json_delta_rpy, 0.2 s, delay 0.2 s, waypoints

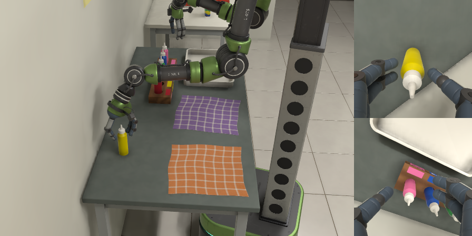R 522 -291 187, 0 0 -100, -72 70 0, 60, tips 0 -39 146, 12 38 147, -12 38 146. L 468 445 95, 0 0 -100, 56 83 0, 44, tips 0 31 145, 12 -30 147, -12 -30 147. Base. Camera -145 1530 1022, 28 -77 -57, -94 -34 0

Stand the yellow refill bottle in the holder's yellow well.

{"right": {"position": {"x": -0.3, "y": 0.1, "z": -0.1}, "thumb": {"thumb_x": 0.0, "thumb_y": -0.3, "thumb_z": -0.7}, "index": {"index_x": 0.0, "index_y": -0.4, "index_z": 0.0}, "middle": {"middle_x": 0.0, "middle_y": -0.5, "middle_z": 0.1}}, "left": {"position": {"x": 0.0, "y": 0.0, "z": -12.8}, "rotation": {"roll": 0.0, "pitch": -0.4, "yaw": 0.0}, "thumb": {"thumb_x": 0.0, "thumb_y": 1.0, "thumb_z": 0.0}, "index": {"index_x": 0.0, "index_y": 0.9, "index_z": 0.1}, "middle": {"middle_x": 0.0, "middle_y": 0.9, "middle_z": 0.1}}, "base": {"forward": -0.4, "left": -0.4, "turn_left": 0.0}}
